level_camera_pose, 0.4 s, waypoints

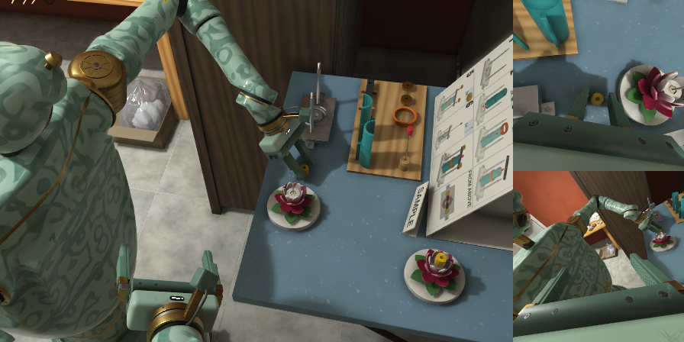R -178 723 397, -23 31 92, 91 40 9, 110. L 41 1067 813, 48 82 -32, -55 0 -83, 34. Camera 1946, -5 80 60, 100 7 0
R455681349477531592591540509110 L510767453548582468445500417034

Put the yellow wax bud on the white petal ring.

R456681349 L510765453548582468445500417000
